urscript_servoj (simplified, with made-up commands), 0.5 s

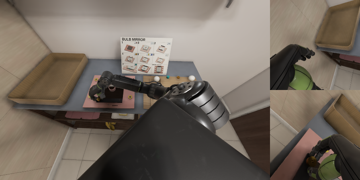R joints 31 26 -38 97 47 -68 -12, 491 -84 43, 1 1 -100, 64 77 1, 20, tips 13 28 124, 24 65 126, 6 61 125, -10 40 58, -22 41 53. L joints 114 62 -73 111 86 -97 48, 442 274 450, 0 0 -100, -100 0 0, 96, tips 15 12 123, 21 -106 124, 4 -106 125, -13 -107 122, -28 -104 102. Torso joints 461. Base. Head -44 55. Camera 75 -49 619, 41 -40 -82, -69 -72 0
right: servoj([0.5331, 0.4503, -0.6654, 1.6965, 0.8121, -1.1946, -0.2071])
right: rq_move(201)
right: set_thumb([0.013, 0.028, 0.124])
right: set_index([0.024, 0.065, 0.126])
right: set_middle([0.006, 0.061, 0.125])
right: set_ring([-0.010, 0.040, 0.058])
right: set_little([-0.022, 0.041, 0.053])
left: servoj([1.9954, 1.0841, -1.2806, 1.9392, 1.5086, -1.6949, 0.8374])
left: rq_move(0)
left: set_thumb([0.015, 0.012, 0.123])
left: set_index([0.021, -0.106, 0.124])
left: set_middle([0.004, -0.106, 0.125])
left: set_ring([-0.013, -0.107, 0.122])
left: set_little([-0.028, -0.104, 0.102])
set_torso([0.461])
set_base([0.000, 0.000, 0.0000])
set_head([-0.7679, 0.9613])

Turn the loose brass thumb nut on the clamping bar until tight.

right: servoj([0.5599, 0.4579, -0.6775, 1.6607, 0.8996, -1.1948, -0.3211])
right: rq_move(163)
right: set_thumb([0.015, 0.022, 0.124])
right: set_index([0.023, 0.072, 0.126])
right: set_middle([0.006, 0.071, 0.125])
right: set_ring([-0.010, 0.040, 0.063])
right: set_little([-0.022, 0.040, 0.058])
set_head([-0.7653, 0.9605])
